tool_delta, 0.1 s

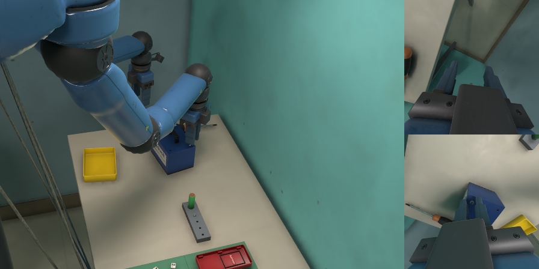R 52 955 1159, 0 100 -1, -46 -1 -89, 18. L -134 1016 1442, 0 100 0, -60 0 80, 55. Base. Camera 1076, 5 63 78, 100 -9 0

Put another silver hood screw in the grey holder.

R500500506 L500500500 B500500500
